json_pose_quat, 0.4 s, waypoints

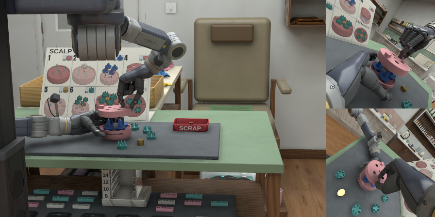R 540 -192 125, 0 17 -99, 0 99 17, 3, tips 15 34 124, 16 60 125, 7 45 63, -10 43 56, -22 42 51. L 539 -137 52, -12 -96 -26, -97 17 -18, 96, tips 15 21 118, 21 -115 119, 4 -115 120, -12 -116 116, -28 -111 97. Base. Camera -1136 -505 485, 97 12 -22, 12 -99 -1
{"right": {"position": [0.540, -0.192, 0.125], "rotation": [0.001, 0.000, 0.997, 0.084], "gripper": 0.003, "thumb": [0.015, 0.034, 0.124], "index": [0.016, 0.060, 0.125], "middle": [0.007, 0.045, 0.063], "ring": [-0.010, 0.043, 0.056], "little": [-0.022, 0.042, 0.051]}, "left": {"position": [0.539, -0.137, 0.052], "rotation": [0.417, 0.467, -0.640, 0.446], "gripper": 0.096, "thumb": [0.015, 0.021, 0.118], "index": [0.021, -0.115, 0.119], "middle": [0.004, -0.115, 0.120], "ring": [-0.012, -0.116, 0.116], "little": [-0.028, -0.111, 0.097]}, "base": [0.000, 0.000, 0.000]}

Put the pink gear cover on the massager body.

{"right": {"position": [0.541, -0.192, 0.106], "rotation": [0.002, -0.008, 0.996, 0.087], "gripper": 0.000, "thumb": [0.016, 0.047, 0.119], "index": [0.018, 0.048, 0.120], "little": [-0.021, 0.041, 0.051]}, "left": {"position": [0.539, -0.138, 0.051], "middle": [0.004, -0.115, 0.121], "little": [-0.028, -0.112, 0.096]}}
